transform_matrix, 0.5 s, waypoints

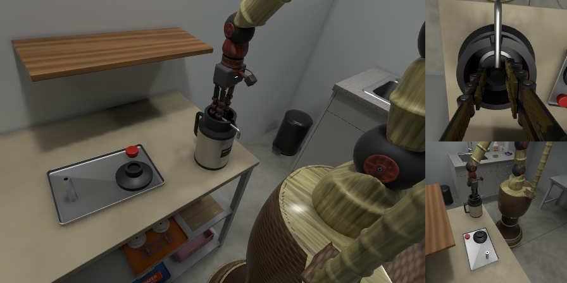R 489 2 997, 1 0 -100, -11 99 0, 29. Base. Camera 37 513 1454, 51 -56 -65, -64 -76 16
matrix: -0.993 -0.114 0.008 0.489 -0.114 0.994 -0.002 0.002 -0.007 -0.003 -1.000 0.997; gripper: 0.029
base: 0.000 0.000 0.000

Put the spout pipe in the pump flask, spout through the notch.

matrix: -0.987 -0.159 0.023 0.490 -0.158 0.987 0.033 0.009 -0.028 0.028 -0.999 1.033; gripper: 0.069
